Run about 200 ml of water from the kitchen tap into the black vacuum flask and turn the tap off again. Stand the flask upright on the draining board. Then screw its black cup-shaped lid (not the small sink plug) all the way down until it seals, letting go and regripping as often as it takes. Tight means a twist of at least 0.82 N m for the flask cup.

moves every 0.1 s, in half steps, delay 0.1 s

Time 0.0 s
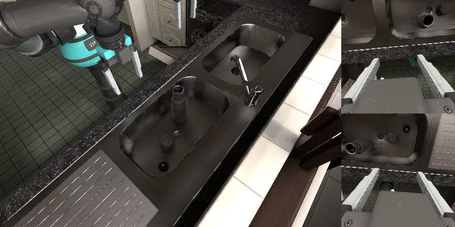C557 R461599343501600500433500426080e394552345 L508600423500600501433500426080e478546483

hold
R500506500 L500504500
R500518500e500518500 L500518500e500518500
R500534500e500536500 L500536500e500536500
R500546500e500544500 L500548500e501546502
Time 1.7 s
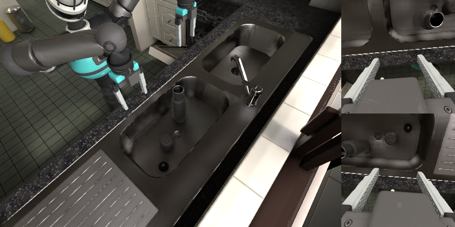C557 R461620344501600500433500426080e394572345 L508620423500600501433500426080e477567483

L552516502490496488500
L580524505485492481500
L599528505481490474500
L606528505480492473500
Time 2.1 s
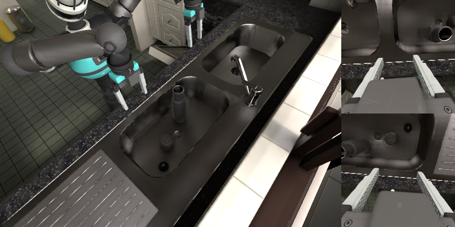C557 R461620344501600500433500426080e394572345 L524625424513599490437501423053e480571486

L606528505480492473500
L607528506479490471500
L606526505479490471500
L601526505480490473500
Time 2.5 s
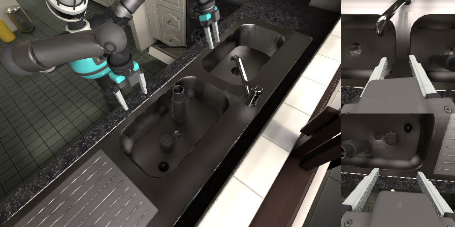C557 R461620344501600500433500426080e394572345 L545631425531593479442501419046e482577489

L593522506482492476500
L571516506487494480500
L547510503490496485500
L523504499
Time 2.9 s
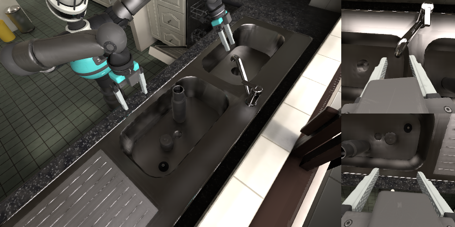C557 R461620344501600500433500426080e394572345 L563635426547583470446500416046e485584491

hold
L502498499
hold
R501502502500500500492 L501504497
R505512508498496494500 L508520490
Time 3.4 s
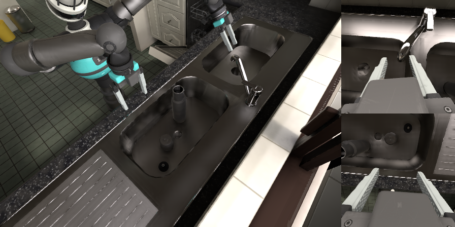C557 R461620344501600500433500426080e394572345 L564635426548582469446500416046e486584490

R510524519496490486500 L514536481499498498500
R516534528492484481500 L520548475
R520540537491480475500 L519552471
R523544542491478472500 L494540466
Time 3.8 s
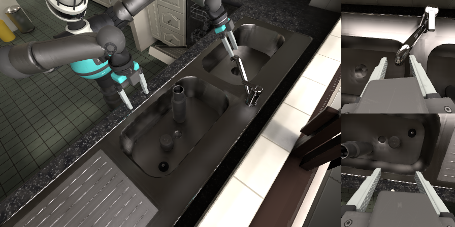C557 R463625347509600497439503421072e390573343 L567642422549582470447500415046e488585486

R521546543491478472500 L463524462
R520546542491478472500 L443510456
R520546542491478472500e487508492 L437504451
R523544542491480472500 L438500445
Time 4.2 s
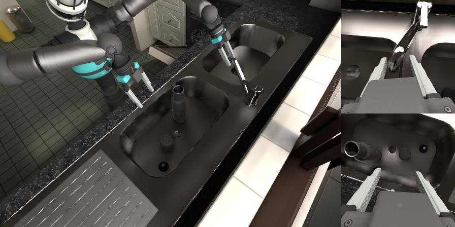C557 R468635357531595493454508412072e385576339 L561648414549582470447500415046e488584482

R522542545490480473500 L442500440
R521542543490478473500 L447500434
R521544543491478472500 L454500430
R520544545492478474500 L463500426e506498448
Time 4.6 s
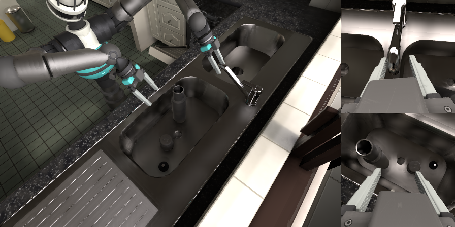C557 R473644366550586492470508405072e385577338 L548649401549582470447500415046e487578476

R520542545491478475500 L471500423e510508446
R521542546491478472500 L479500421e510516443
R520542545491478472500 L484500422e507516438
R519538540490480473500 L493500438
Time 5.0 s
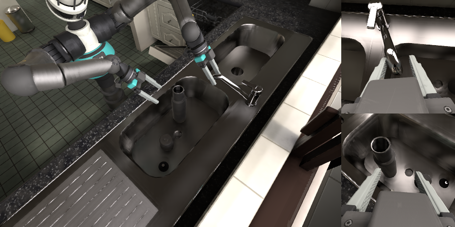C557 R477655378569572498490506401072e391588335 L540649383549582470447500415046e488579460

R518534538491482475500 L498498456
R514526532494486480500 L499498477
R509516521496490486500
R504508509
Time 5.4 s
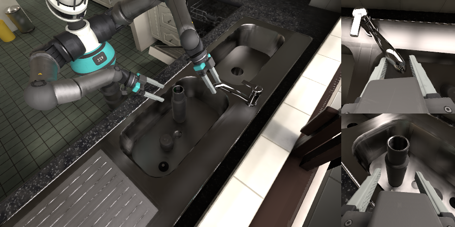C557 R480662385579561502502501400072e395599333 L540649375549582470447500415046e488580454

R501502502499498498500
hold
hold
hold
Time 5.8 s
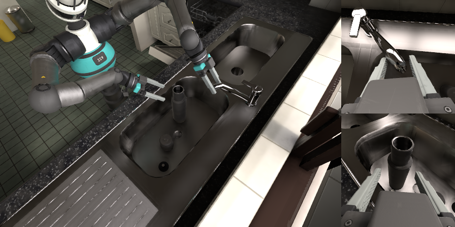C557 R481663386581559504505500400072e395601333 L540649375549582469447500415046e488580454

R519504500 L490482507e501500516
R540508500 L484464515e501496531
R553510501 L494456528498502497500e501492545
R558510498 L514458536495506492496
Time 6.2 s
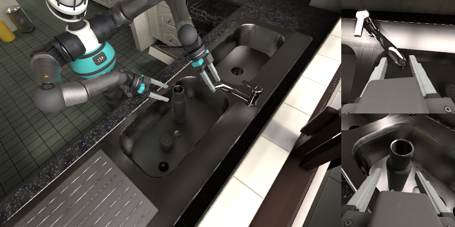C557 R488664386581559504505500400072e400602336 L538642378550581469447500415046e488579460

R561512498 L547480539491508487500
R559512499 L576508539490510485500
R549510499 L586522537489512483500
R536506500500500500460 L585522535488512482500
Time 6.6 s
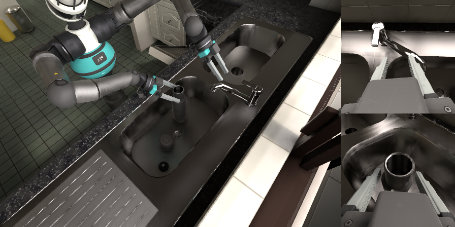C557 R500666385581559504505500400072e406603339 L550641385555574460441500419042e490582469

R517504501500500500460 L577522530487510484500
R504502499500500500460 L572524522488508486500e509526506
R501500497500500500460 L558528508493504490500
R501500497500500500490 L542530491
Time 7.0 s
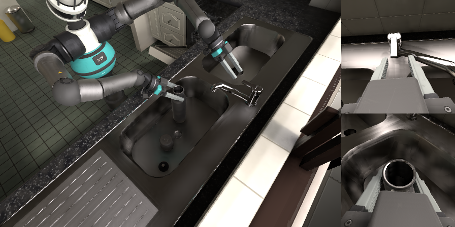C557 R503667386581559504505500400055e409604341 L566646391559564450436500423042e492589474

R501500497500500500490 L534534482
R499500498500500500490 L529536479
L523532480e504514459
R500498500 L516524485500500500477e500500457
